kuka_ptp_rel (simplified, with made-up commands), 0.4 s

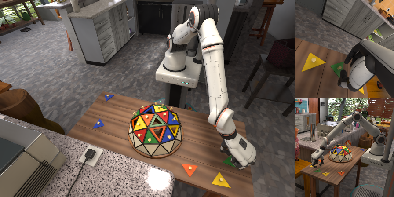R joints -31 46 92 51 33 -101, 571 433 49, -3 -2 -100, 28 96 -3, 14, tips 24 42 155, 25 92 156, 9 62 105, -14 57 94, -30 55 84. Torso joints 541. Base. Camera 1008 186 789, -65 -29 -70, -36 93 -4

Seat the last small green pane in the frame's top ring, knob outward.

PTP_REL {A1 -0.70, A2 2.14, A3 -0.05, A4 6.92, A5 -1.62, A6 -6.26}
GRIP(13.5)
